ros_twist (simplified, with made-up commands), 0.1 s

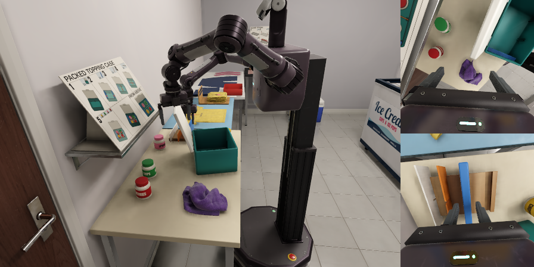R 496 -382 110, 0 0 -100, -99 16 0, 40. L 521 140 341, 0 0 -100, -94 -34 0, 110. Base. Camera 397 1132 736, 2 -90 -43, -100 1 -5

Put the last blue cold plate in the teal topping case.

right_twist: {linear: {x: 0.000, y: -0.004, z: -0.049}, angular: {x: 0.00, y: 0.00, z: 0.00}}
right_gripper: {position: 0.040}
left_twist: {linear: {x: 0.000, y: 0.000, z: 0.000}, angular: {x: 0.00, y: 0.00, z: 0.00}}
left_gripper: {position: 0.110}
cmd_vel: {linear: {x: 0.000, y: 0.000}, angular: {z: 0.00}}
